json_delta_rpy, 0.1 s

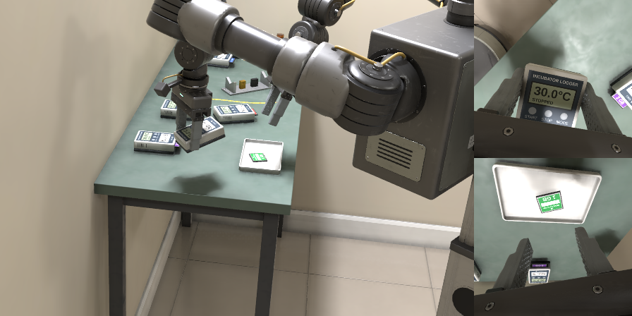R 517 -50 119, 20 31 -93, -84 54 0, 53. L 571 173 106, 2 5 -100, 95 -32 0, 64. Base. Camera -577 1314 877, 59 -67 -45, -73 -68 6

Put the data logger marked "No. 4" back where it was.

{"left": {"position": {"x": 17.2, "y": 7.1, "z": -0.9}, "rotation": {"roll": 2.3, "pitch": -1.0, "yaw": -4.6}, "grip": 0.50}}
